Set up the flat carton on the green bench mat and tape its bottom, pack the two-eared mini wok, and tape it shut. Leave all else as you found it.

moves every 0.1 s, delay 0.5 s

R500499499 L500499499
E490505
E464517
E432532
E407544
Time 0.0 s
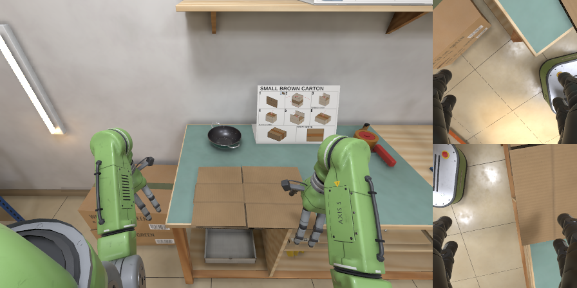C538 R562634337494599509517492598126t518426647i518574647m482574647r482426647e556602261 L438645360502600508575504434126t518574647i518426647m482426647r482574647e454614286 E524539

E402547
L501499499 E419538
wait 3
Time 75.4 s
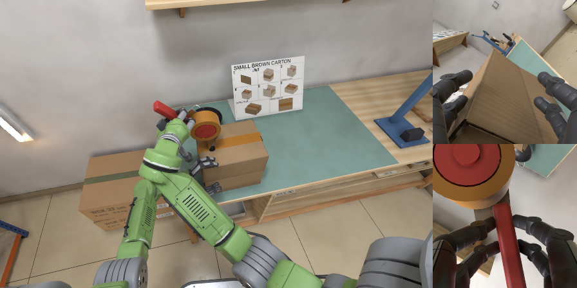C552 R469622372501535594417553482015t517484645i518515646m482519647r482489644e523631270 L501676352595506529512582444080t518548647i518452647m482443646r482548647e448641264 E496552

R475523494503500486500t501532482m500452465r500541472 Lm500523500
R484537495503499487500t500531482m500454467r500544469 Lm500524499
R503531499502499491500 Lm500525499
R519509503502500493500 Lm500526499
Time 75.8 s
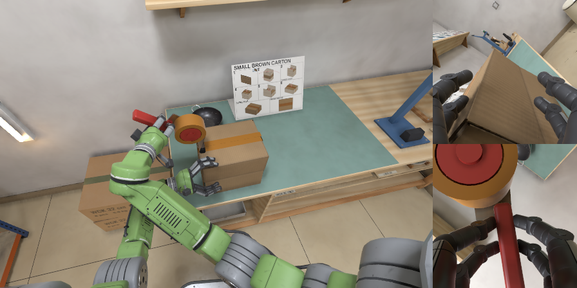C552 R455625368507531595427566483015t517485645i518516646m482519647r482488644e514628271 L501676352595506529512582444080t518548647i518452647m482445646r482548647e448641264 E496552

R521497504504500486500 Lm500527499
R513497502505500478500 Lm500527498
R509503502i500453467m500460472r500548466 Lm500528498
R510509503502501493500t499532480i500453468m500463474r500551464 L500507497m500528498
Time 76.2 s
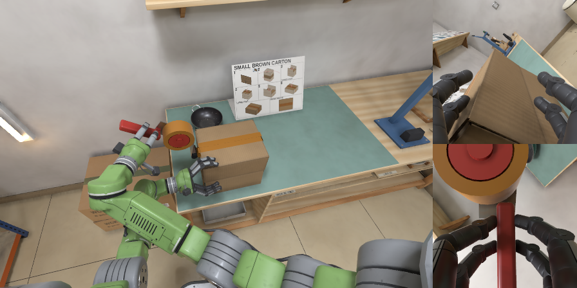C552 R445634366513526596441580486015t519486645i518517646m482516646r482486645e506625271 L501676352595506529512582445080t518548647i518452647m482446646r482548647e449641264 E496552

R514514503501501498500 Lm500529497
R517513504500500500500
R524503506498500506500 Lm500530497
R530493507496500511500m500463475r500551463 Lm500530496
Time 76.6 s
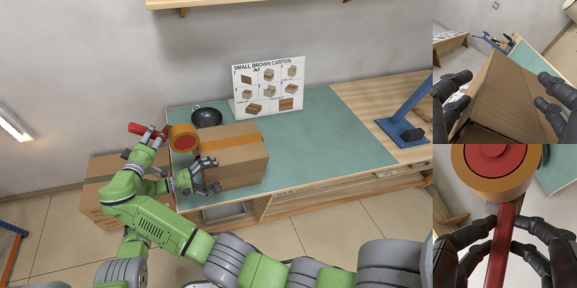C552 R450636367515520597454588489016t520486646i518517645m482511644r482480647e508628271 L501676352596506529512583445080t518548647i518452647m482448646r482548647e449641264 E496552

R525492505497501507500 Lm500531496
hold
Lm500531496
hold
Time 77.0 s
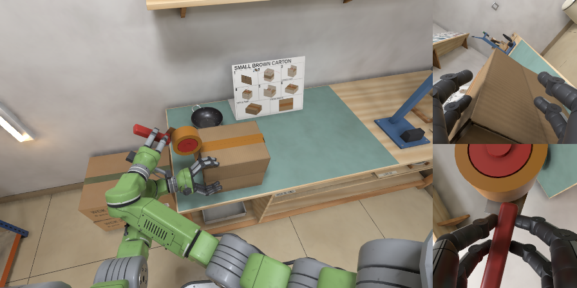C552 R453641368514520597451587489016t520487646i518518645m482511644r482479648e512630270 L502675352596506529511583445080t518548647i518452647m482448647r482548647e449641264 E496552

R506502502500500496500t498531481m501463476 Lm500532495
R503497499498500507500
R500489497495500518500 L499507497m500532495
R499480497495500520500t498531480i501453469m501462475r501551460 L499501498m500533495
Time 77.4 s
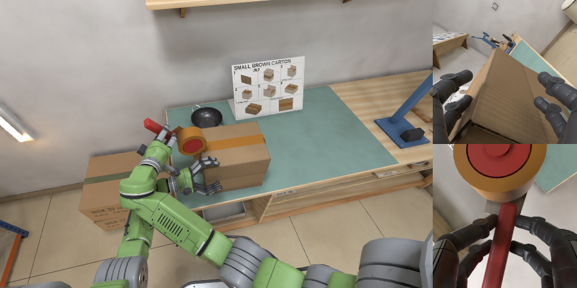C551 R459638369510526596437576486016t520487646i518518645m482511644r482480647e517632269 L501675353596506528511583445080t518548647i518452647m482449647r482548647e449641265 E496552

R498472497496500518500i501454469m501460473r501549461 L498494499m500532495
R502468498497500513500 L496486500m500530495
R506464500497500511500i501453468m501459473r501549462 L492482498m500524495
R515460503497500511500 L482486490m500516497
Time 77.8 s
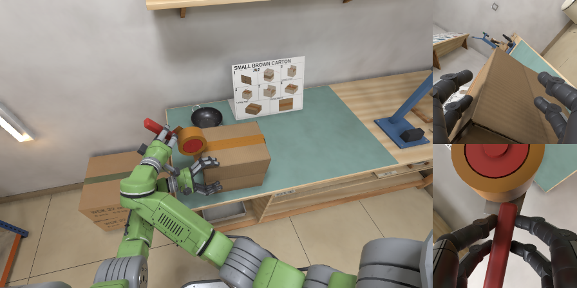C552 R459638369509528596433573485015t519486646i518517645m482512644r482481647e518632269 L502675353596506528511583445080t518548647i518452647m482450647r482548647e449641265 E496552

R524458506497500512500 L472492481m500505499
R530459507497500512500 L467496477m500487503
R533461507498500513500 L468497478m500479504
R539468509498500512500 L474497482m500477503
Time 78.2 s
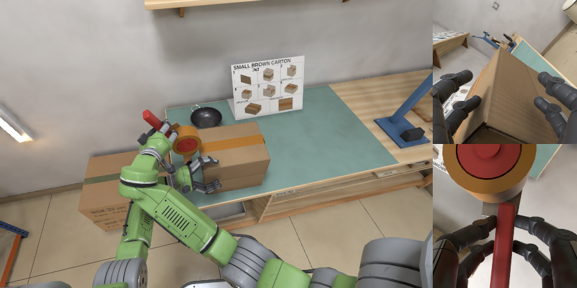C552 R458628368500536593416551481015t518486646i518517645m482514645r482483646e519630268 L500671353596506529512582444080t518548647i518452647m482465646r482548647e448641263 E496552

R546477511497500513500i501453469m501459474r501549462 L481498487m500484501
R554487512497501513500 L487498493
R558493513497501513500 L492499496m500496500
R561495513497501513500 L495499498
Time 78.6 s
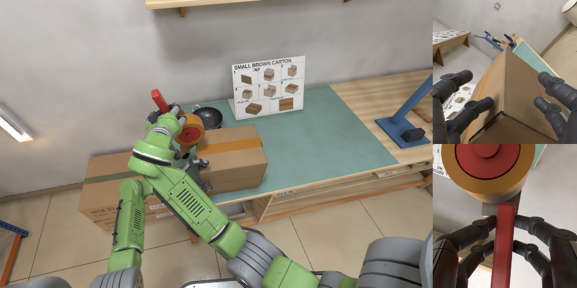C552 R466612370493540591409535478015t518486646i518517645m482514645r482483646e522627270 L490668347595507529512581442080t518548647i518452647m482476644r482548647e448641256 E496552

R561494513497500514500i501453467m501458472r501548462 L495499498
R560495512497500514500e524502502 L494499498
R560495513497501514500e522502505 L494499498e498497503
R560496513497501514500 L494499498
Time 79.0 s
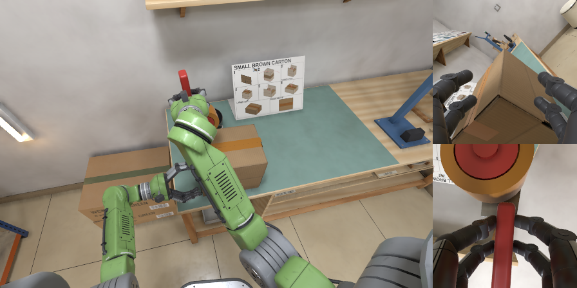C552 R484603375485542590404515477015t518486646i518517645m482514645r482483646e530626272 L481667342595507530512581442080t518548647i518452647m482454647r482548647e447641254 E496552

R560495513497501514500 L494499498
R560496512497500514500 L494499498
R556495511497500513500 L494498499
R537496507498500509500
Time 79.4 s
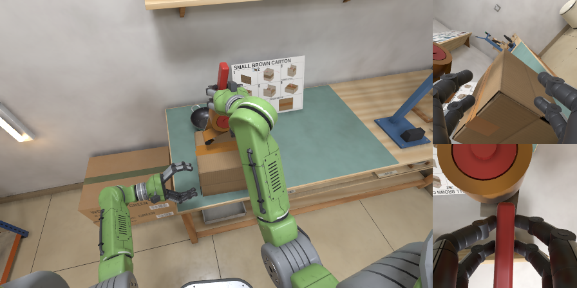C552 R508601380477542588403495477015t518486646i518517645m482515645r482484646e541627271 L478667341595507529512581442080t518548647i518452647m482452647r482548647e446640254 E496552

hold
L500500498
hold
hold
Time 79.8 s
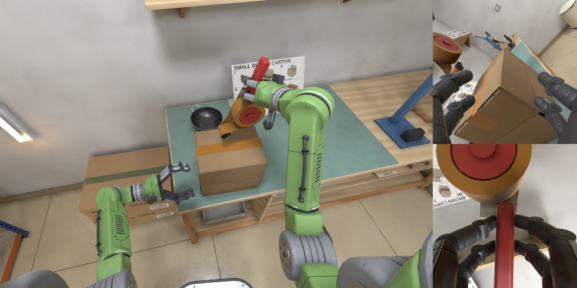C552 R533600386469541586406474478015t518486646i518517645m482515645r482484645e550626275 L476667341595507529512581442080t518548647i518452647m482452647r482548647e445640255 E496552

hold
R526505501499501506500 L495493504503502501500t500494500i500505500m500505500r500495500
R551511504498502511500 L491486508506503502500t500489500i500511500m500511500r500490500
R565514505497502513500 L489482510507504503500t500489500i500512500m500512500r500489500
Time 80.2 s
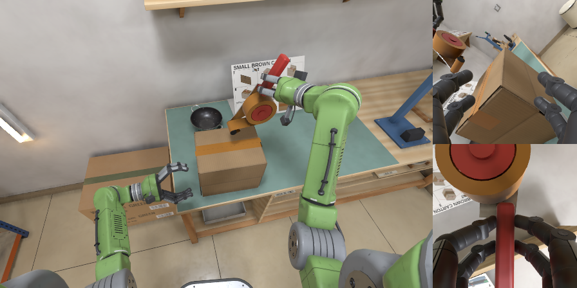C552 R542600388465540585408466478015t518486645i518517645m482515645r482484645e554625277 L475667341595507529512581442080t518548647i518452647m482452647r482548647e444640255 E496552

R565514505497502513500 L490483510507504503500t500496499i500507499m500507499r500493499
R564514504497503513500 L489483510507504503500t500484497i500525495m500524495r500475495
R560513504498503514500 L489484509507504503500t500498500i500502500m500501500r500497500
R555512502497505515500 L489484508506504503500t500488499i500514498m500514498r500485498
